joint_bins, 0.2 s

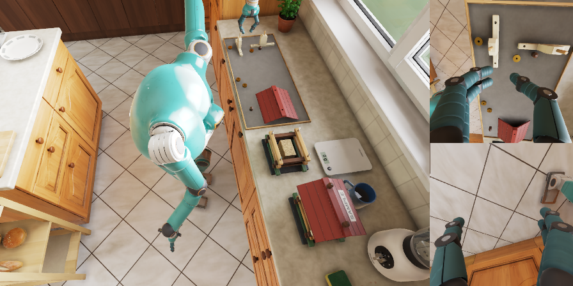R joints 34 1 143 67 164 53 -35, 3 -435 414, 1 0 -100, 0 100 0, 126, tips 0 -75 146, 12 74 147, -12 74 147. L joints 84 131 -81 95 -66 89 1, 232 632 1059, -5 -2 -100, 95 30 -5, 29, tips 0 23 146, 12 -22 147, -12 -23 146. Torso joints 466. Base. Camera 267 -594 1866, -9 49 -86, 98 18 0

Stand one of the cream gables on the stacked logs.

127 128 128 126 127 127 128 255 128 128 128 128 128 128 128 128 128 136 136 114 119 125 129 110 58 128 128 128 128 128 128 128 128 128 129 128 128 128
